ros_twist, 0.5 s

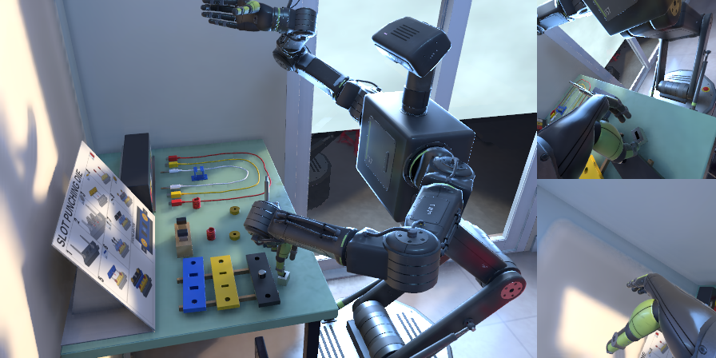R 469 -205 564, 85 51 17, 51 -86 2, 96, tips 15 -12 123, 21 106 124, 4 106 125, -13 107 122, -28 104 102. L 389 172 57, 0 -1 -100, 53 85 -1, 44, tips 15 -17 124, 24 -77 125, 6 -76 125, -10 -40 66, -21 -39 60. Camera 608 1001 815, -18 -83 -52, -98 21 0

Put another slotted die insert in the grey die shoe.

right_twist: {linear: {x: 0.000, y: 0.000, z: 0.000}, angular: {x: 0.00, y: 0.00, z: 0.00}}
right_gripper: {position: 0.096}
right_thumb: {thumb_x: 0.000, thumb_y: 0.000, thumb_z: 0.000}
right_index: {index_x: 0.000, index_y: 0.000, index_z: 0.000}
right_middle: {middle_x: 0.000, middle_y: 0.000, middle_z: 0.000}
right_ring: {ring_x: 0.000, ring_y: 0.000, ring_z: 0.000}
right_little: {little_x: 0.000, little_y: 0.000, little_z: 0.000}
left_twist: {linear: {x: 0.007, y: 0.004, z: -0.046}, angular: {x: 0.00, y: 0.00, z: 0.00}}
left_gripper: {position: 0.044}
left_thumb: {thumb_x: 0.000, thumb_y: 0.000, thumb_z: 0.000}
left_index: {index_x: 0.000, index_y: 0.000, index_z: 0.000}
left_middle: {middle_x: 0.000, middle_y: 0.000, middle_z: 0.000}
left_ring: {ring_x: 0.000, ring_y: 0.000, ring_z: 0.000}
left_little: {little_x: 0.000, little_y: 0.000, little_z: 0.000}
